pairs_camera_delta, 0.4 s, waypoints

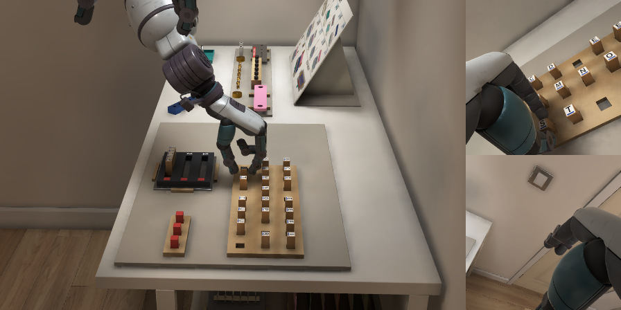R -130 -186 915, 1 89 45, 98 9 -19, 119, tips 21 -14 152, 30 130 154, 6 130 155. L 23 25 1535, 1 89 46, -100 1 0, 8, tips 21 -38 153, 24 -78 155, 9 -54 93. Camera 768, -1 -89 -45

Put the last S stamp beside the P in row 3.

R: position x=+0 y=+0 z=+0 index index_x=+0 index_y=+0 index_z=+0 middle middle_x=+0 middle_y=+0 middle_z=+0 | L: position x=+0 y=+0 z=+0 grip=-8 thumb thumb_x=+0 thumb_y=-7 thumb_z=+1 index index_x=+1 index_y=+10 index_z=+0 middle middle_x=+0 middle_y=+0 middle_z=+0
